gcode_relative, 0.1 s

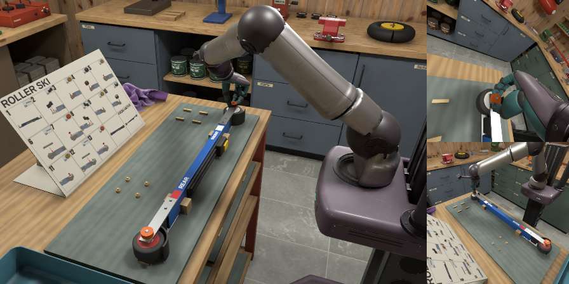R 487 -318 89, -1 0 -100, -48 -88 1, 18, tips 12 28 124, 24 60 125, 7 63 126, -10 43 56, -22 42 51. Base. Camera 176 784 676, 27 -79 -55, -94 -33 1

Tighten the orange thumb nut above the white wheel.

G91 G1 X0.1 Y-0.5 Z-0.1 A0.0 B0.0 C-4.2 S2.2
